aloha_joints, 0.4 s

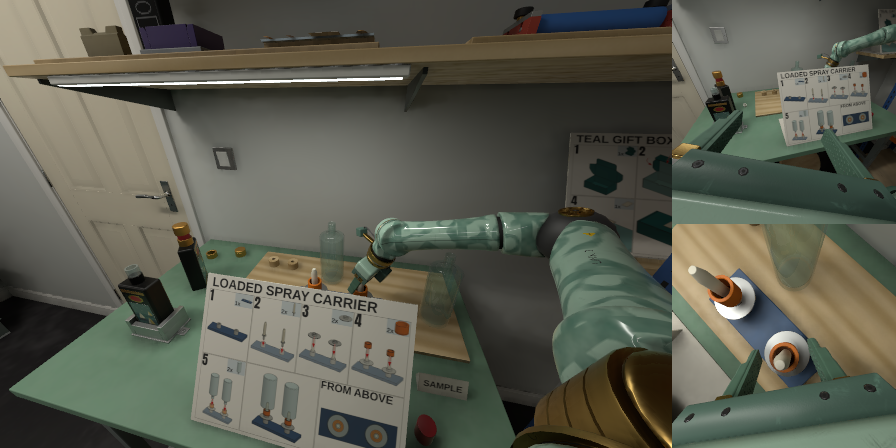R joints 106 76 -114 107 93 -61 41, 511 -408 121, 40 8 -91, 17 -98 0, 64. L joints 2 47 20 132 -94 70 -71, 415 230 287, 48 -85 -22, -87 -42 -25, 110. Torso joints 309. Base. Head -36 28. Camera 151 -54 573, 71 -53 -46, -59 -80 0
[0.043, 0.823, 0.351, 2.298, -1.637, 1.222, -1.231, 1.00, 1.856, 1.328, -1.984, 1.860, 1.628, -1.056, 0.723, 0.58, 0.309, 0.000, 0.000, 0.000, -0.635, 0.480]

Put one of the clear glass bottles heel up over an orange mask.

[0.042, 0.823, 0.352, 2.298, -1.637, 1.222, -1.231, 1.00, 1.916, 1.412, -1.853, 1.942, 1.423, -0.968, 0.824, 0.58, 0.309, 0.000, 0.000, 0.000, -0.636, 0.480]
